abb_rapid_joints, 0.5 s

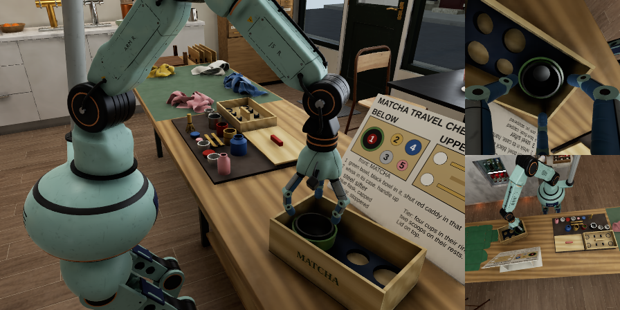R joints 45 30 97 9 47 -157, 349 -370 118, 0 0 -100, -28 96 0, 89, tips 0 -52 147, 46 27 147, -46 27 147. Torso joints 255. Base. Camera -55 -878 583, 34 82 -47, 92 -39 -2
MoveAbsJ [45.5,29.8,97.3,8.8,46.9,-157.5], vmax, fine, tool0;
g_MoveTo 89.4;
Set_thumb [0.0,-52.5,146.7];
Set_index [45.6,26.6,146.5];
Set_middle [-45.6,26.5,146.7];
Set_torso [255.0];
Set_base [0.0,0.0,0.0];

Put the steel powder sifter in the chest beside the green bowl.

MoveAbsJ [34.4,18.4,111.1,8.3,44.0,-124.4], vmax, fine, tool0;
g_MoveTo 74.1;
Set_thumb [0.0,-43.6,146.1];
Set_index [36.2,21.0,146.0];
Set_middle [-36.4,20.8,146.1];
